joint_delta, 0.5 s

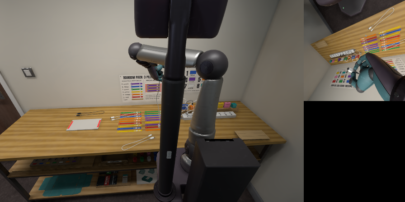R joints -5 7 45 85 130 -100 104, 428 111 540, 55 -83 -13, -3 14 -99, 2, tips 19 35 107, 18 58 108, 7 45 62, -10 43 56, -22 42 51. Torso joints 719. Base. Camera -352 205 823, 85 0 -52, -1 -100 0

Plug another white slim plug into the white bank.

R504496498502503504496498t502517491i505482487m500500500r500499500l500500500 B502478500
